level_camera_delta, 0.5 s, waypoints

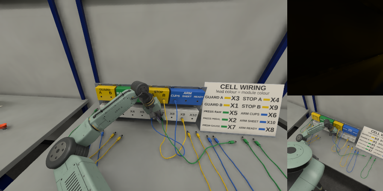R 105 388 449, 50 85 15, 86 -50 -8, 14. Base. Camera 479, 0 46 89, 100 0 0

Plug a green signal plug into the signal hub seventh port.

R500501501501499500516 B500500500
